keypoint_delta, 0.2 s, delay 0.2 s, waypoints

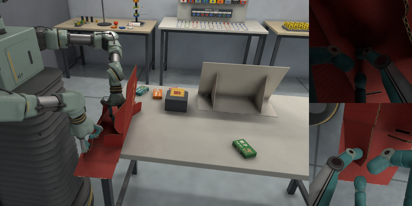R -262 632 746, 7 97 22, 93 2 -37, 13, tips 0 -5 149, 17 10 109, -17 9 109. L -172 671 951, 5 92 -39, -100 7 4, 11, tips 0 -2 145, 16 -9 108, -17 -10 109. Base. Camera 1469, 1 50 86, 100 -1 0

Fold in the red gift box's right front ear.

R502502502499500501507499498t500510495i500500499m500500500 L499516499480501504510501503t500527511i500500500m500500500 B500500501
